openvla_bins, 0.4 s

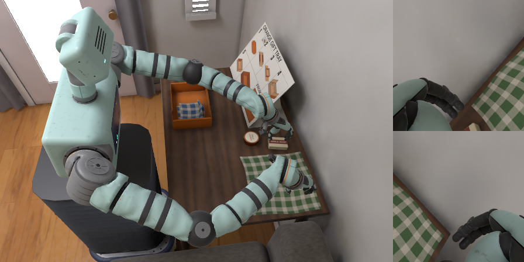R 341 202 993, -1 61 79, 99 -9 8, 45, tips 13 11 105, 18 68 105, 3 68 105. L 314 27 1126, -1 61 79, -100 5 -5, 46, tips 12 -10 104, 18 -69 105, 3 -68 105. Base. Camera 1063, -1 -61 -79

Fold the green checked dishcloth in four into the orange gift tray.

128 145 151 128 128 128 143 128 128 128 128 128 128 128 128 128 129 146 151 128 128 128 146 128 128 128 128 128 128 128 128 128 128 128 128
